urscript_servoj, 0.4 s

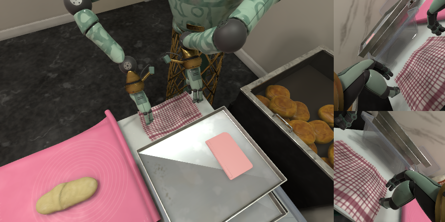R joints 76 39 52 104 8 28 -98, 372 -97 751, 2 1 -100, 76 65 2, 30, tips 13 18 104, 18 61 105, 4 60 105. L joints 81 -16 45 113 62 94 2, 249 42 779, 1 2 -100, -76 -65 -2, 30, tips 13 -18 105, 18 -61 105, 4 -61 106. Torso joints 693. Camera 682 93 1355, -50 -18 -85, -32 95 -1
servoj([1.3341, 0.6806, 0.9037, 1.8105, 0.1419, 0.4941, -1.7049]) # right
rq_move(160) # right
set_thumb([0.013, 0.018, 0.104]) # right
set_index([0.018, 0.061, 0.105]) # right
set_middle([0.004, 0.060, 0.105]) # right
servoj([1.4153, -0.2722, 0.7818, 1.9757, 1.0890, 1.6465, 0.0289]) # left
rq_move(159) # left
set_thumb([0.013, -0.018, 0.105]) # left
set_index([0.018, -0.061, 0.105]) # left
set_middle([0.004, -0.061, 0.106]) # left
set_torso([0.693])

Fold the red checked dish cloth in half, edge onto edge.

servoj([1.3301, 0.6816, 0.9056, 1.8072, 0.1381, 0.4916, -1.7040]) # right
set_index([0.018, 0.060, 0.105]) # right
servoj([1.2765, -0.2454, 0.7423, 1.8707, 0.9821, 1.6709, -0.0026]) # left
rq_move(160) # left
set_thumb([0.012, -0.018, 0.105]) # left
set_index([0.018, -0.060, 0.105]) # left
